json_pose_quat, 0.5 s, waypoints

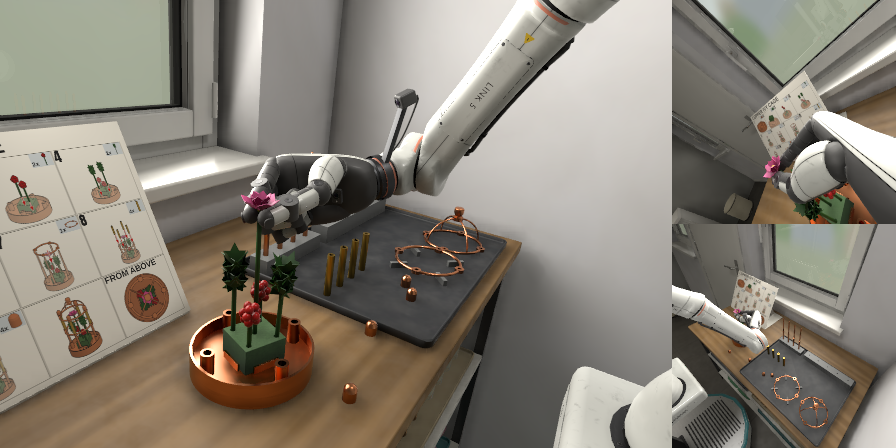R 553 70 212, -14 98 -17, 99 12 -11, 0, tips 22 52 176, 24 72 178, 9 64 89, -15 61 80, -31 59 72. Base. Camera 228 486 412, 44 -82 -36, -86 -50 11
{"arm": {"position": [0.553, 0.070, 0.212], "rotation": [0.509, -0.532, -0.549, -0.395], "gripper": 0.000, "thumb": [0.022, 0.052, 0.176], "index": [0.024, 0.072, 0.178], "middle": [0.009, 0.064, 0.089], "ring": [-0.015, 0.061, 0.080], "little": [-0.031, 0.059, 0.072]}, "base": [0.000, 0.000, 0.000]}

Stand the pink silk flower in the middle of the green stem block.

{"arm": {"position": [0.552, 0.070, 0.194], "rotation": [0.508, -0.530, -0.551, -0.398], "thumb": [0.024, 0.065, 0.172], "index": [0.026, 0.060, 0.173], "ring": [-0.015, 0.061, 0.079]}}
